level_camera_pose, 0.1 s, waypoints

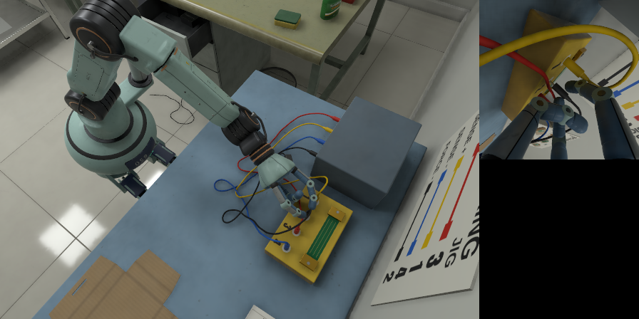R 110 679 239, 58 36 -73, 34 -92 -19, 27, tips 0 28 102, 16 9 147, -16 9 146. Base. Camera 744, -6 87 49, 100 6 0
R527670310558536427534408481027t500500500i500500500m500500500 B500500500

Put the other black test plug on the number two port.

R527668309574537444533407482028m499500500
